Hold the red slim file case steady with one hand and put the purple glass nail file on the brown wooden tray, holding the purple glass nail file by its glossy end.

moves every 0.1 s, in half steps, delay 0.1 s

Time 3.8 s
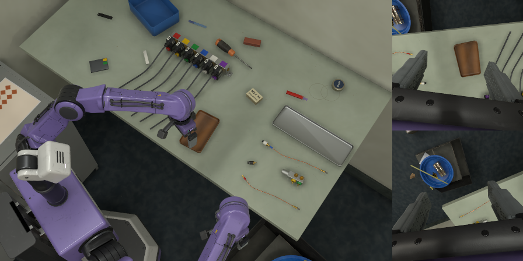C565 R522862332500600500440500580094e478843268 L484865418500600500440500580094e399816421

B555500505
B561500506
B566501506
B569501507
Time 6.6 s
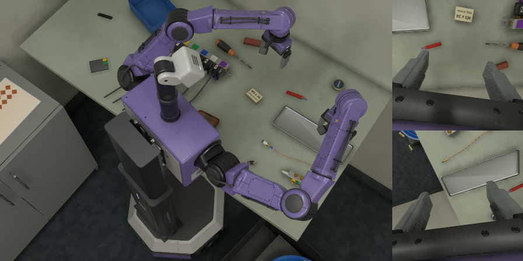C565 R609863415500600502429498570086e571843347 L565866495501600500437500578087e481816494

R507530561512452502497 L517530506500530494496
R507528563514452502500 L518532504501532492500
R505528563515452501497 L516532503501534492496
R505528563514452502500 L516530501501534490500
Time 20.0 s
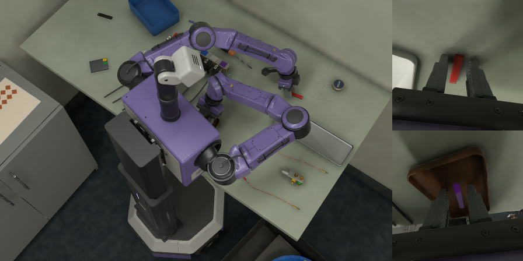C565 R499924454472590466578500438042e578855422 L591928492524597489541500591032e499848507

R554412490500500500513 L499456504500500500508e491486508
R572400486 L497434510
R572404486500500500505 L494412517500500500515
R561420488 L493394527
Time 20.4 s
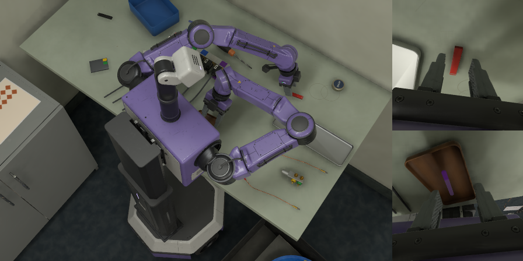C565 R507911452472590466578501437060e580849413 L590921493524597489541500591054e497846508

R540446492 L493396527500500500505
L494414525
R509488499 L495444515
hold
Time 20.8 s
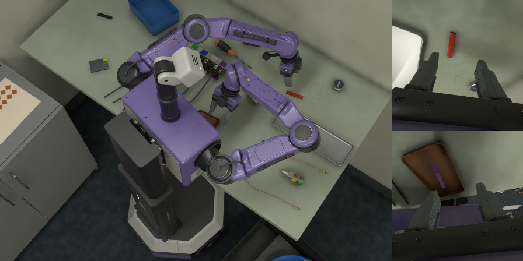C565 R514902451472590467578501437060e582844404 L589906497524596489541500591060e494839509

L499488504
hold
hold
hold
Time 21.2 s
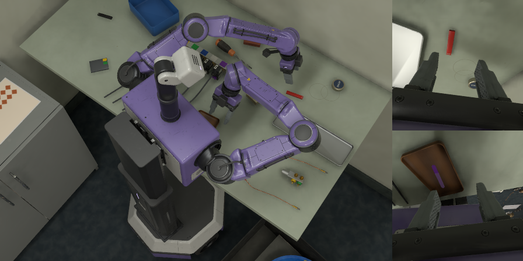C565 R514902451472590466578501437060e581844404 L589903498524596489541500591060e493838509

hold
hold
hold
hold
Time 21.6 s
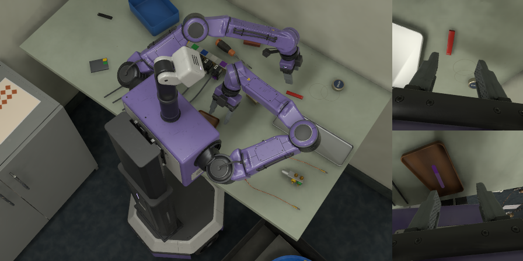C565 R514902451472590466578501437060e581844404 L589903498524596489541500591060e493838509

hold
hold
hold
hold
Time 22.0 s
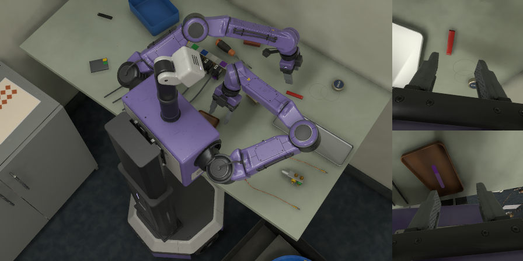C565 R514902451472590466578501438060e581844404 L589903498524597489541500591060e493838509

done
